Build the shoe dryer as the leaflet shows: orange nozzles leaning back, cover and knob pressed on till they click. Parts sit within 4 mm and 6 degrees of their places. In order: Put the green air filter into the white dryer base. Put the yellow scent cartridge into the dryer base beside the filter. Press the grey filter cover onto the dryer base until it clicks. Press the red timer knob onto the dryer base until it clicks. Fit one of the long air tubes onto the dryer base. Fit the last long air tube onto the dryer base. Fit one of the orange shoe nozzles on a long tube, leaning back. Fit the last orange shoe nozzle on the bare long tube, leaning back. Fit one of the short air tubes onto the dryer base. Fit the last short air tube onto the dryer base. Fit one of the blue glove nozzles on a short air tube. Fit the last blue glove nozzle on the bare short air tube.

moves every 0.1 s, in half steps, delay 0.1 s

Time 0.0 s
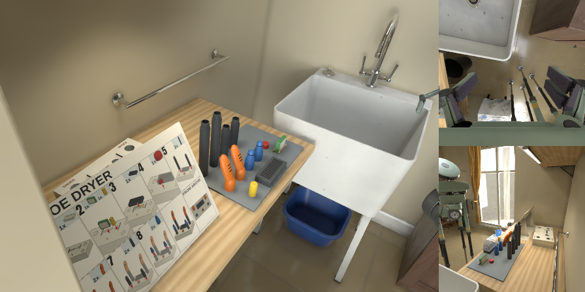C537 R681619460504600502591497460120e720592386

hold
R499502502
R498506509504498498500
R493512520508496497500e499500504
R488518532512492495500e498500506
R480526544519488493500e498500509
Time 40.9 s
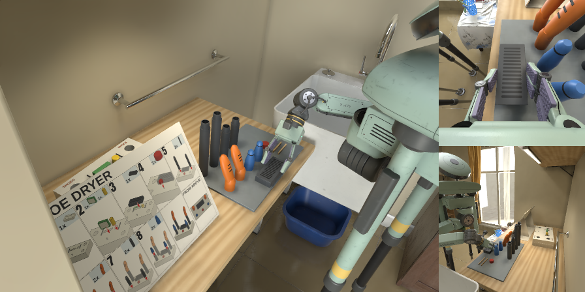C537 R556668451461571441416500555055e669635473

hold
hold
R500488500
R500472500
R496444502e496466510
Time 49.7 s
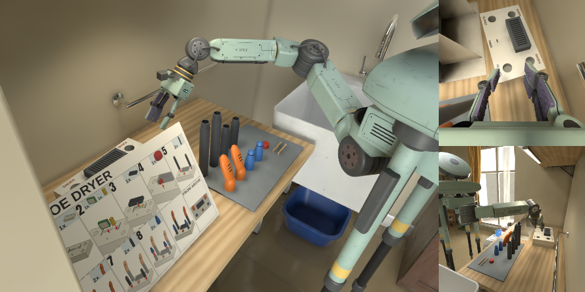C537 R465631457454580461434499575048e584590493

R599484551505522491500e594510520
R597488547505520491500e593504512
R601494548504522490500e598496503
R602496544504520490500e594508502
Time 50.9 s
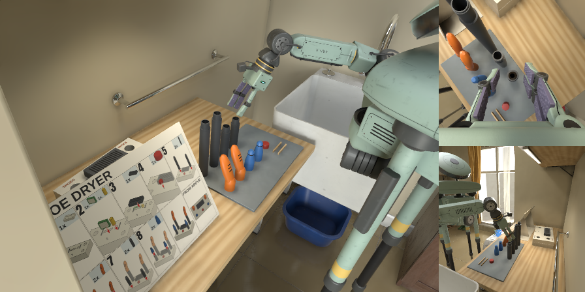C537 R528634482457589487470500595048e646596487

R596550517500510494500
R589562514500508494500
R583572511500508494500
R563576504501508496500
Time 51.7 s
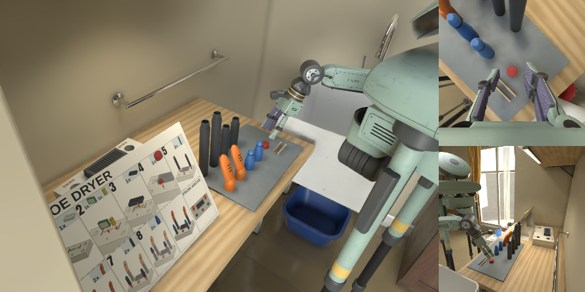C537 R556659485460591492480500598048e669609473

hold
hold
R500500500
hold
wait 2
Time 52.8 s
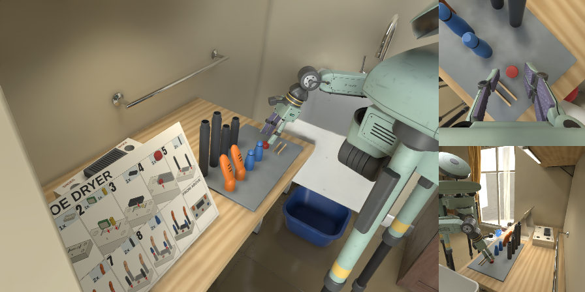C537 R555665485460591492480500598048e668611475

R496524499
R497510500
hold
R500500500
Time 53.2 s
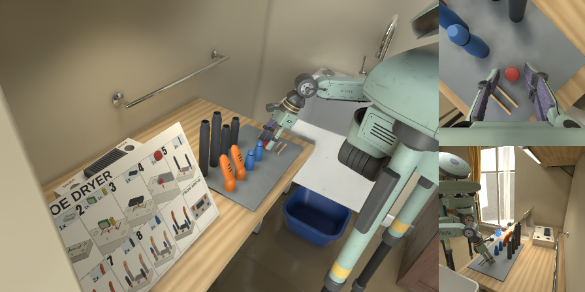C537 R554669485460591492480500598048e667612475

R500500500500500500460
R500500500500500500460
R500500500500500500460
R500500500500500500460
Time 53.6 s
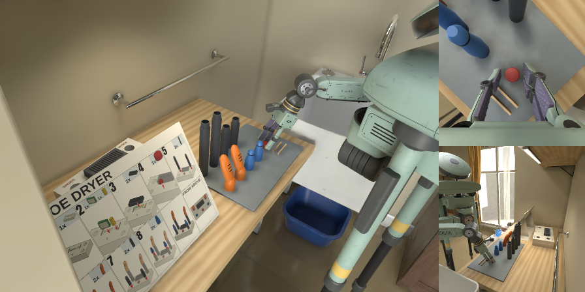C537 R554669485460591492480500598034e667612475

R500500500500500500465
hold
hold
hold
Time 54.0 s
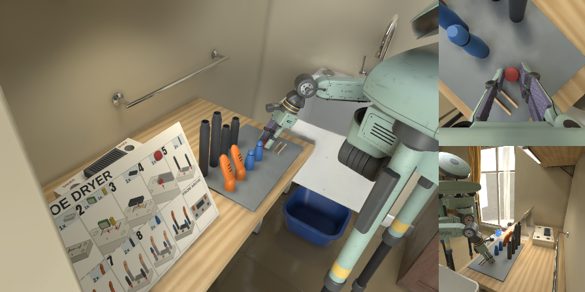C537 R554669485460591492480500598028e667612475

hold
hold
hold
hold
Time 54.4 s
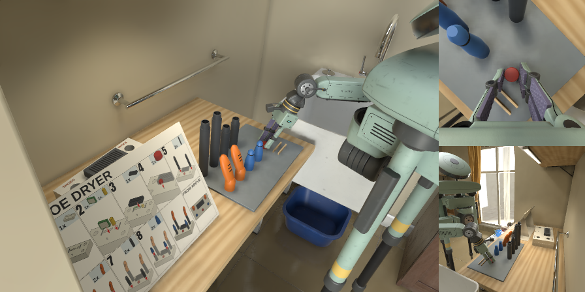C537 R554669485460591492480500598028e667612475

R500488500
R499472502
R493446502
R485424503500498500500
R469410505500494500500
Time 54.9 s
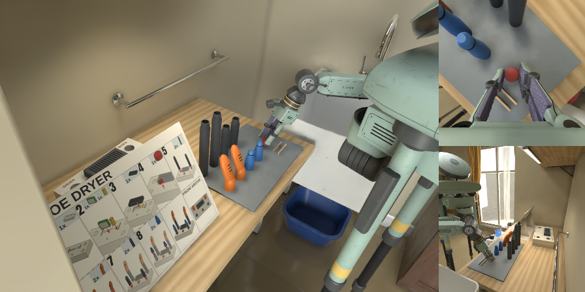C537 R553661485460591492480500598028e666608476

R455406506500494500500
R441410501500494500500e440446533
R426416497500494500500e426444536
R416428490499494502500e418450537
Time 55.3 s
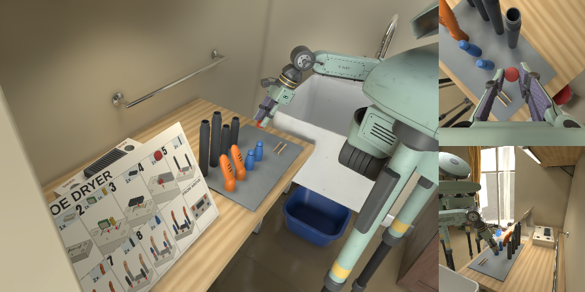C537 R543642486461592491476500597028e654597482

R410438485499494502500
R403448477502496501500
R401458470502496501500e398488538
R402470463502496501500e396500537
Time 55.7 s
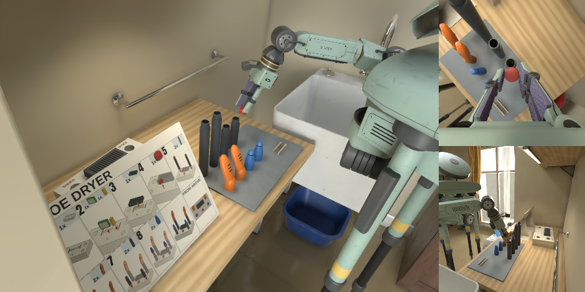C537 R524630482462592489473500596028e634589490

R399478458499494502500e389508533
R399484452e388506525
R403492447502496501500e393500513
R404498443502496501500e397492503
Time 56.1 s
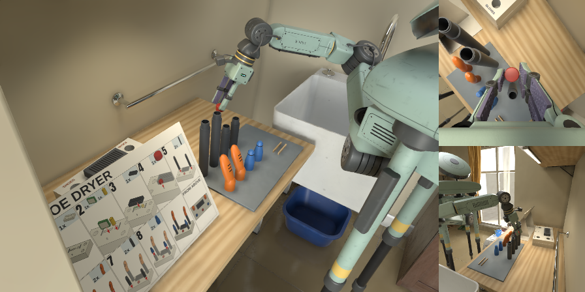C537 R503625473462592487469501595028e610590495

R408504441502496501500e395510502
R409510437500496503500e395516499
R412514434e401506489
R411516431499498502500
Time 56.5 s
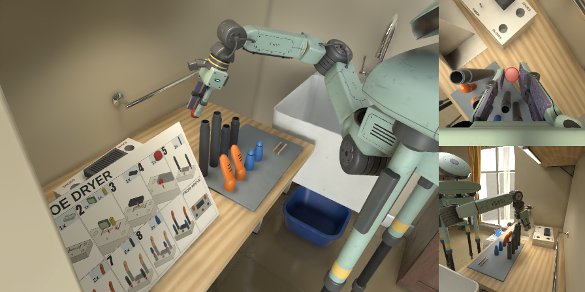C537 R484627461462592486466500594028e588591494

R417520431500498500500
R417526428502496501500
R421530426
R424532426
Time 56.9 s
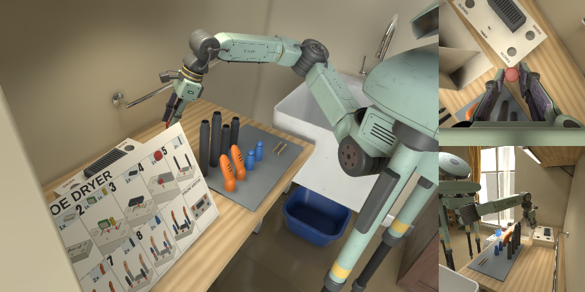C537 R466631446463592486464500593028e569590488

R427534426499498502500
R429540423
R434544424
R441546433
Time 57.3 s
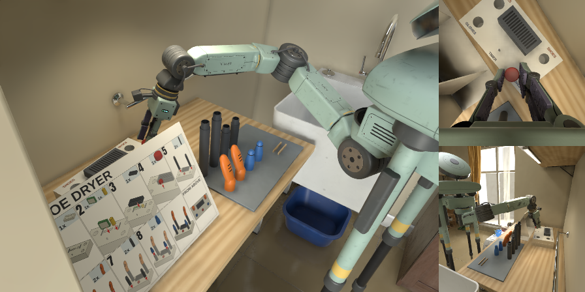C537 R451639430463592485463501593028e552593478

R450548441
R467542461
R486530480
R495514496
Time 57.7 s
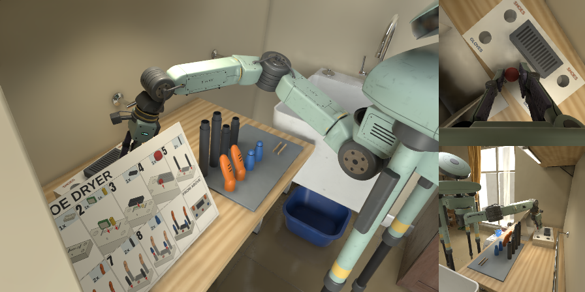C537 R442648419463592485463500593028e543597472

R500506500500498500500
hold
R500500500
hold
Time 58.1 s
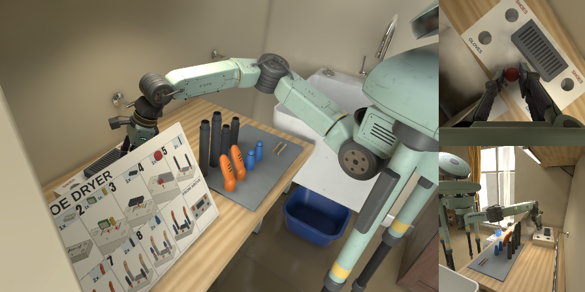C537 R442649419463592485463500593028e543597472

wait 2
R502506501
R502510501
R500512500499502502500
R500510500
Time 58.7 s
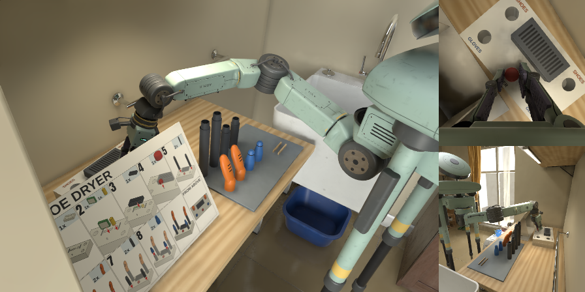C537 R442650419462591485463500593028e543598473

R500510500
R500510500
hold
hold
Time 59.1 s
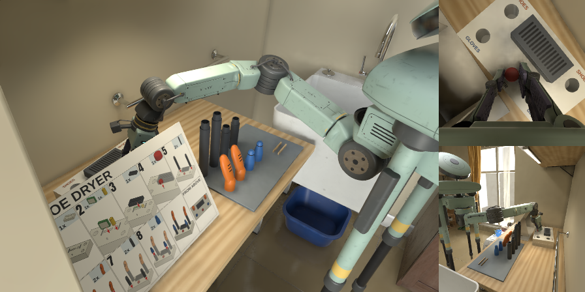C537 R442652419462591485463500593028e543599473

hold
R500500500
R500502500
R500510500
R500518500
R500522500
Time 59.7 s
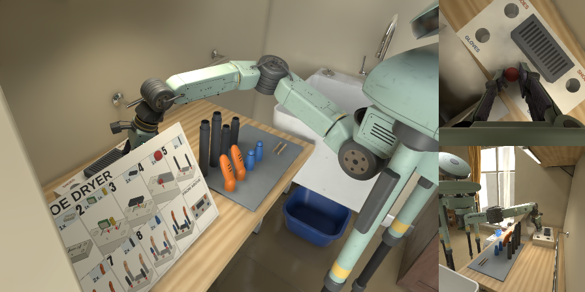C537 R442654419462591485463500593028e543599473

R502526501
R500536500501500498500
R500542500
R500544500
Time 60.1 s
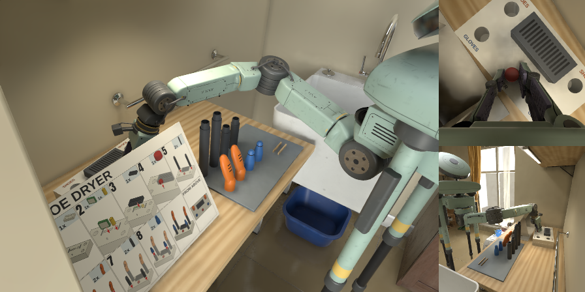C537 R442654419460590485463500593028e544600474

hold
hold
hold
R499524502500500497500
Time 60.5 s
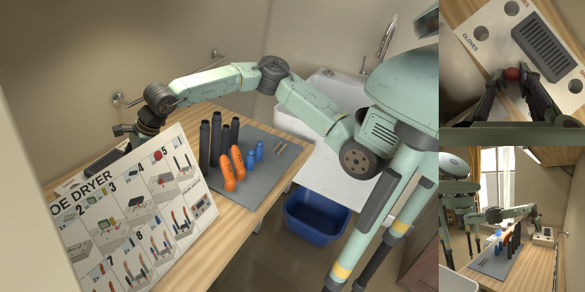C537 R442655419460590486463498593028e544600474

R500510500500500500500
R500504500
R500500500500500500517
hold
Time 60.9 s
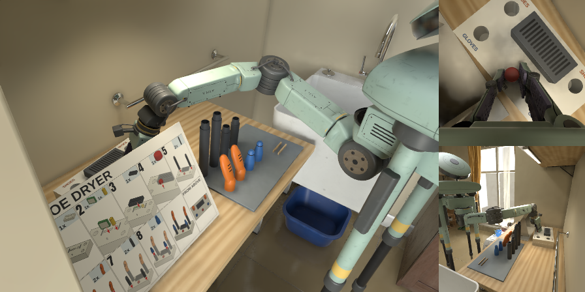C537 R442655419459590485463498593028e544599474

hold
hold
hold
hold
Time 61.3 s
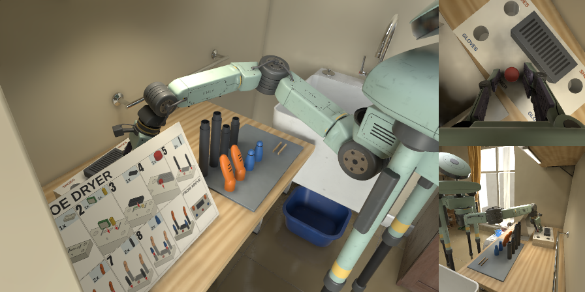C537 R442655419459590486463498593045e544599474

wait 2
R502488501
R506470505500500500505
R515446516499500502500
R525428529499500504500
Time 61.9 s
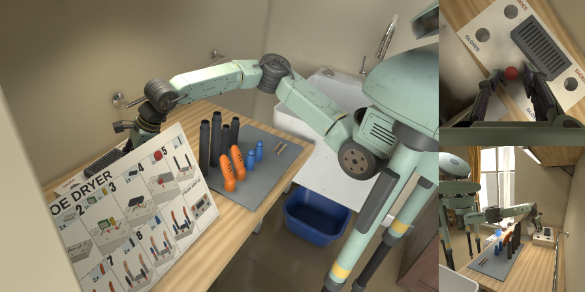C537 R444649420459590485463499593049e546597475

R533418547498500506500
R541418559498500506500
R549424569496500507500
R555428571495500509500
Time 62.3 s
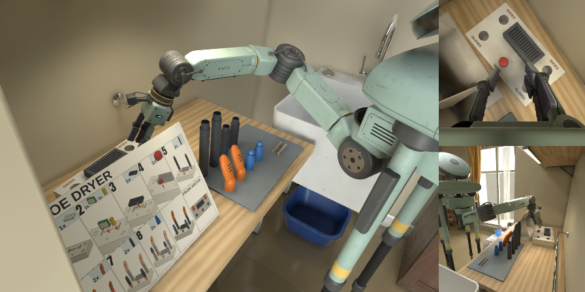C537 R452632432454587484464498593050e560591483

R559436572495500509500
R565440572495500509500
R572446570495500509500
R577452570495500512500
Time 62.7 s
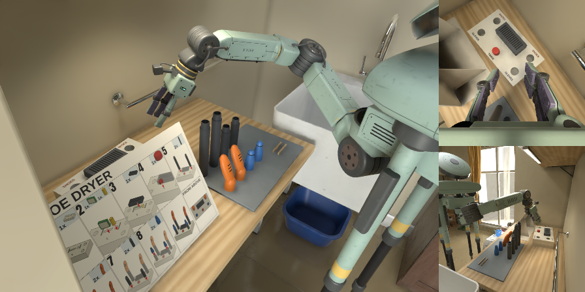C537 R466619446448583481464499593050e578590491

R584462565495500512500
R589468562495500512500
R597480553494500510500
R601490545492500512500
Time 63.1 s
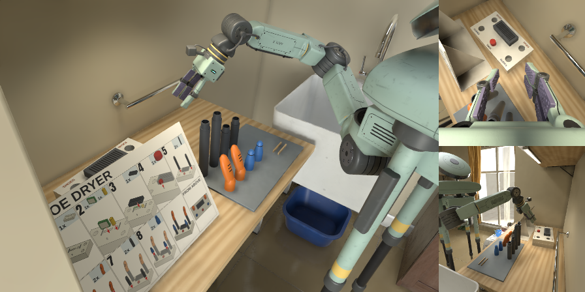C537 R484612459441578479464499593050e601596497

R606504536492500512500e619570513
R608518525494498513500
R606538510495498512500
R596552496494500510500
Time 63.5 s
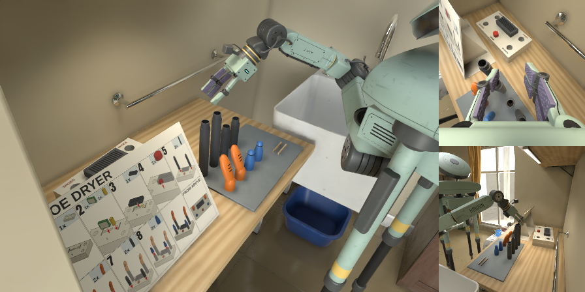C537 R506615464434571476464499593050e626611498

R572568481494500510500
R541572472494498510500
R511560472495498506500
R493536483497500503500
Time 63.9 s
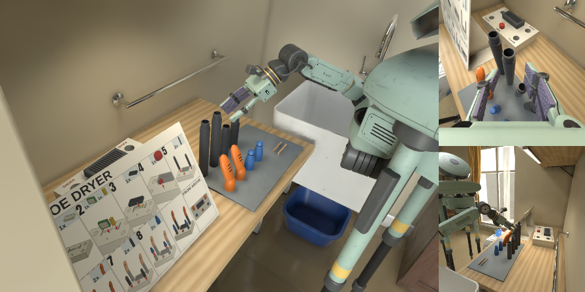C537 R516628460429564473464500593050e640627494

R491516492
hold
hold
hold
hold
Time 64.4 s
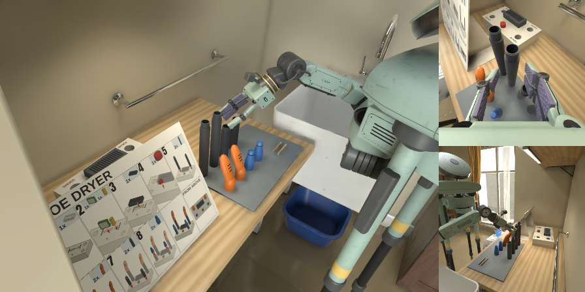C537 R515630459428564473464500593050e639628494

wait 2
R494506498
R488512495
R477522490500498500500
R465530485
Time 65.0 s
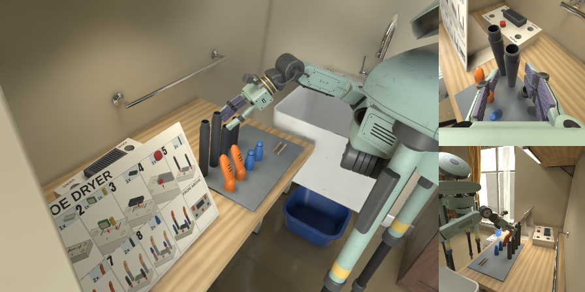C537 R513632458428564472464500593050e637628495

R459536486
R462534486
R472526489
R482516493
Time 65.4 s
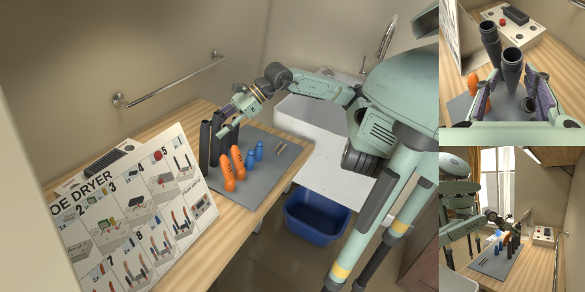C537 R505639455429564472463500593050e631629497

R491508498
hold
hold
R500498500500500500460
R500498500500500500460
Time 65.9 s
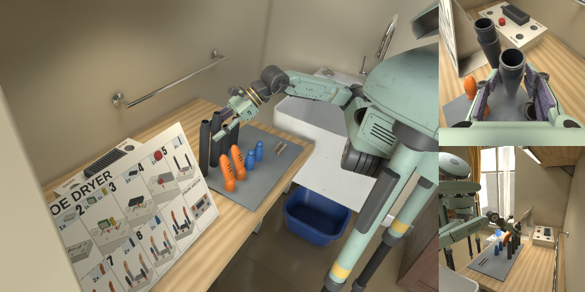C537 R504640455428564472464500593050e630629498

R500500500500500500460
R500500500500500500460
R500500500500500500461
hold
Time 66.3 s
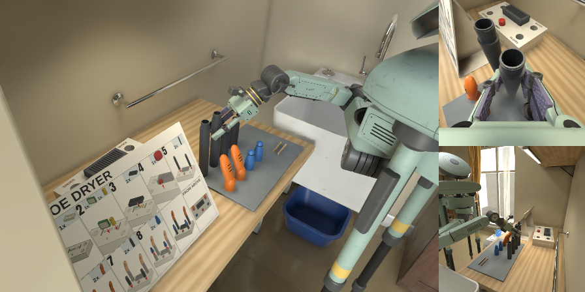C537 R504640455428564472464500593031e630629498

hold
hold
hold
hold
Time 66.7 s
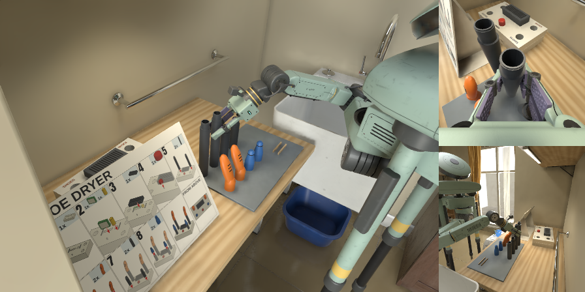C537 R504640455428564472464500593030e630629498

hold
hold
R500488500
R500474500
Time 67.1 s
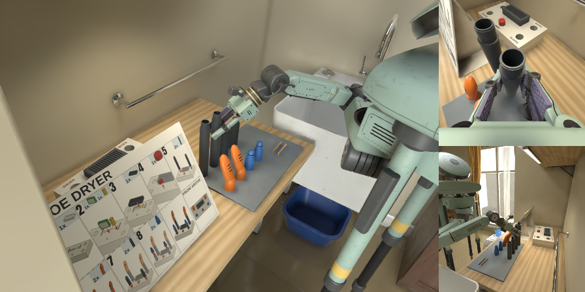C537 R504640455428564472464500593030e629628498

R498456506
R488442514
R465434520497500503500
R438434520498498506500
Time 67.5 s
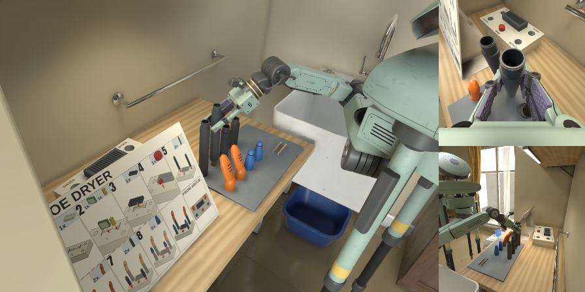C537 R502630456429564472464500593030e625622499

R417438507498498509500
R407446491498498509500
R403454474498498509500
R404464464498498509500
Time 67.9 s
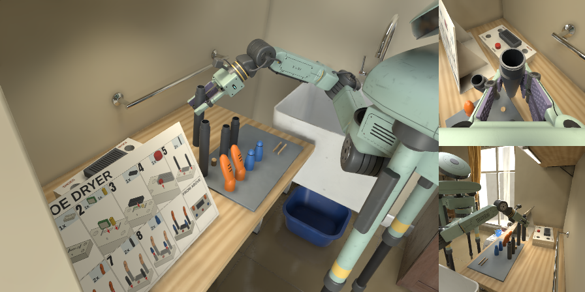C537 R485618457426560469462500592030e607615501

R405470457498498509500
R404474449498498509500
R405480444498498509500
R406484440496498510500
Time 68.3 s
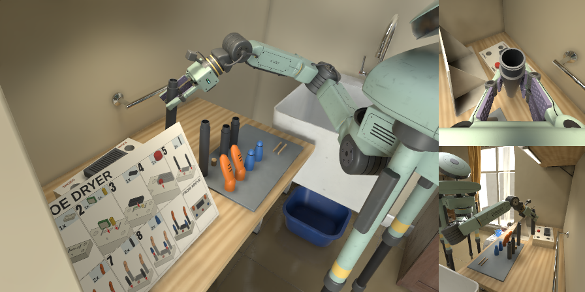C537 R465612447424556467460500591030e587610499

R409488440495498509500
R412490437496498507500
R410496433498498509500
R411502431498498509500
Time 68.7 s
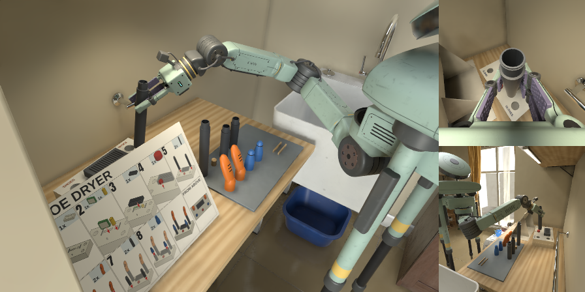C537 R447609435422551463458500591030e569607493

R413508430496498507500
R416512429496500507500
R418522429498500509500
R424530432498498509500
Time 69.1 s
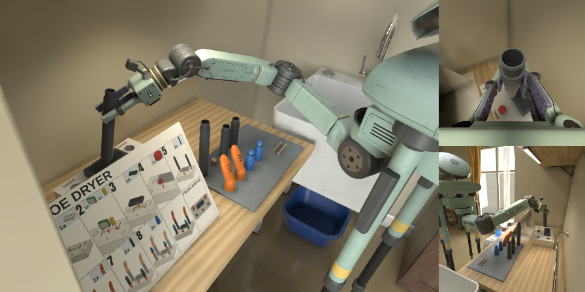C537 R428611420420546461456500590030e552607483

R438544441498498506500
R450554451499500504500
R471548472499500504500
R488536487
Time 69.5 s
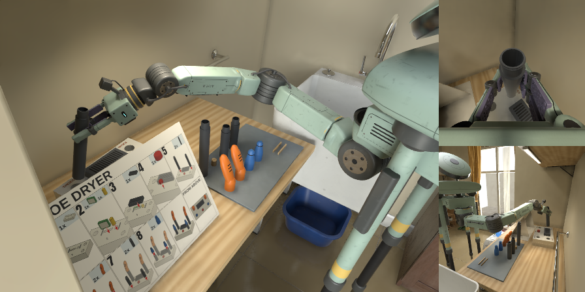C537 R416620409419543460455500590030e543612476

R498520499
hold
hold
hold
